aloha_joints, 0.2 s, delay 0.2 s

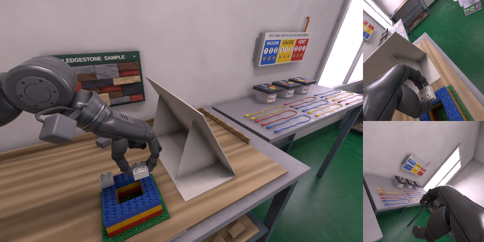R joints 148 70 -84 117 67 -97 55, 451 -372 361, 49 -18 -85, 80 -30 52, 50, tips 15 15 124, 24 80 126, 6 80 125, -10 40 66, -21 39 60. L joints 124 51 -86 114 110 -67 6, 430 107 170, 1 0 -100, -49 87 0, 27, tips 15 -25 124, 24 -66 126, 7 -67 125, -10 -42 56, -22 -42 52. Torso joints 178. Base. Camera 175 2 426, 88 4 -48, 4 -100 -1
[2.171, 0.895, -1.497, 1.994, 1.922, -1.177, 0.108, 0.28, 0.015, -0.025, 0.124, 0.024, -0.066, 0.126, 0.007, -0.067, 0.125, -0.010, -0.042, 0.056, -0.022, -0.042, 0.052, 2.587, 1.220, -1.458, 2.034, 1.161, -1.691, 0.958, 0.52, 0.015, 0.015, 0.124, 0.024, 0.080, 0.126, 0.006, 0.080, 0.125, -0.010, 0.040, 0.066, -0.021, 0.039, 0.060, 0.178, 0.000, 0.000, 0.000]

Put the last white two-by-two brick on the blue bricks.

[2.101, 0.875, -1.530, 2.081, 1.819, -1.087, 0.176, 0.12, 0.017, -0.041, 0.120, 0.023, -0.057, 0.123, 0.006, -0.060, 0.123, -0.010, -0.042, 0.056, -0.021, -0.042, 0.052, 2.586, 1.222, -1.458, 2.036, 1.161, -1.689, 0.959, 0.52, 0.015, 0.015, 0.124, 0.024, 0.080, 0.126, 0.006, 0.081, 0.126, -0.010, 0.041, 0.066, -0.021, 0.039, 0.060, 0.178, 0.000, 0.000, 0.000]
